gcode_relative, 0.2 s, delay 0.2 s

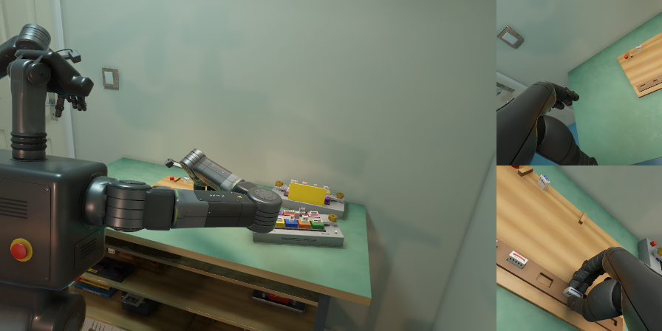R 515 -271 38, 0 0 -100, 98 -18 0, 8, tips 15 36 125, 24 58 126, 6 59 125, -10 40 66, -21 39 60. L 386 124 361, 0 0 -100, -100 0 0, 96, tips 15 12 123, 21 -106 124, 4 -106 125, -13 -107 122, -28 -104 102. Base. Camera -558 -544 598, 93 10 -34, 14 -99 9

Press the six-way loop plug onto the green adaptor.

T1 G91 G1 X0.4 Y0.1 Z-0.4 A0.0 B0.0 C0.0 S0.0
T1 M100 (thumb) 0.4 5.2 -2.0
T1 M100 (index) -1.1 0.3 -0.9
T1 M100 (middle) 0.0 1.0 0.1
T1 M100 (ring) 0.0 0.5 -1.0
